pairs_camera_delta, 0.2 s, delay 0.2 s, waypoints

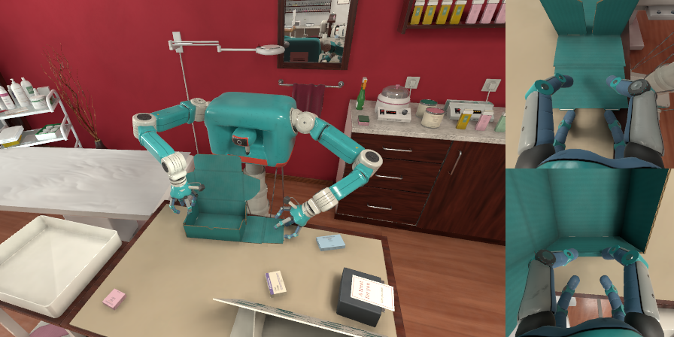R -274 159 1065, 6 83 55, -80 37 -47, 50, tips 0 -31 123, 32 0 123, 0 32 123, -32 0 123. L 118 229 1045, -68 55 49, -41 -83 37, 69, tips 0 40 123, 40 0 123, 0 -42 124, -43 0 124. Base. Camera 817, -4 -83 -56

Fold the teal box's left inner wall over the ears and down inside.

R: position x=+0 y=+10 z=+6 rotation rx=+1.2 ry=-0.4 rz=+0.3 grip=+1 thumb thumb_x=+0 thumb_y=+0 thumb_z=+0 index index_x=+4 index_y=+0 index_z=+2 middle middle_x=+0 middle_y=+0 middle_z=-1 ring ring_x=+0 ring_y=+0 ring_z=+0 | L: position x=-8 y=-21 z=-14 rotation rx=+2.4 ry=-8.2 rz=+12.3 grip=-4 thumb thumb_x=+0 thumb_y=+0 thumb_z=+0 index index_x=+0 index_y=+0 index_z=+0 middle middle_x=+0 middle_y=+3 middle_z=-1 ring ring_x=+4 ring_y=+0 ring_z=+0 | base forward=-1 left=+0 turn_left=+0.0
